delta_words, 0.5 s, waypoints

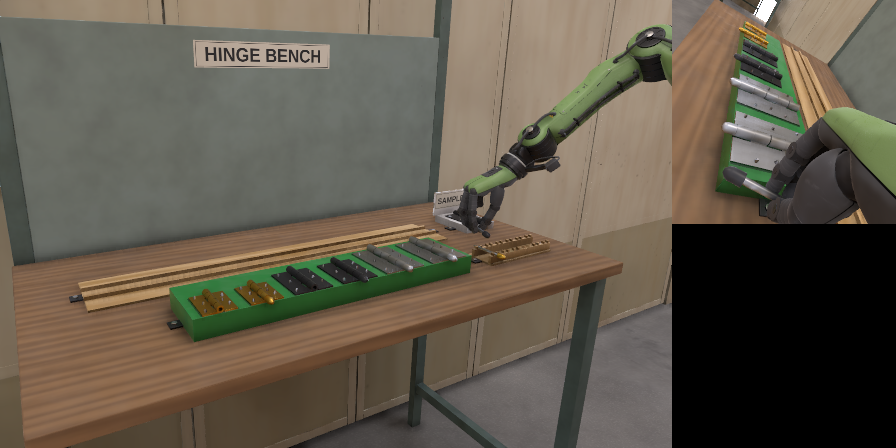R 316 343 1117, -12 99 -5, -98 -13 -15, 2, tips 15 38 124, 24 55 126, 7 56 125, -10 43 56. Base. Camera 431, 1 29 96, 100 -2 0

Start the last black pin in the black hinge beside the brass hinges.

R left 3 down 1 near 10 tipaway 1 cw 6 tipleft 2 close 2t501511497i499495498m500497499r500499500
